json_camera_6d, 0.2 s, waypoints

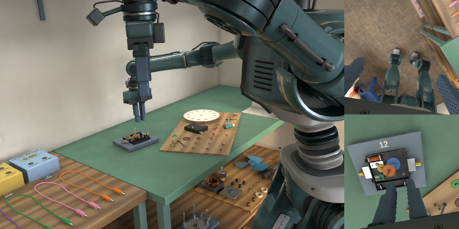R -131 16 1439, 8 96 29, 74 -25 63, 17. L -54 -66 710, 6 95 32, -3 -32 95, 110. Base. Camera 571, -5 -95 -32
{"right": {"position": [-0.131, 0.016, 1.439], "rotation": [-0.669, -0.163, 0.725, 0.740, -0.246, 0.626], "gripper": 0.017}, "left": {"position": [-0.054, -0.066, 0.710], "rotation": [-0.998, 0.063, -0.013, -0.032, -0.319, 0.947], "gripper": 0.110}, "base": [0.000, 0.000, 0.000]}

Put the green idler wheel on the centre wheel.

{"right": {"position": [-0.074, 0.006, 1.450], "rotation": [-0.725, -0.151, 0.672, 0.685, -0.261, 0.680], "gripper": 0.017}, "left": {"position": [-0.054, -0.066, 0.711], "rotation": [-0.998, 0.062, -0.013, -0.032, -0.318, 0.947], "gripper": 0.110}, "base": [0.000, 0.000, 0.000]}
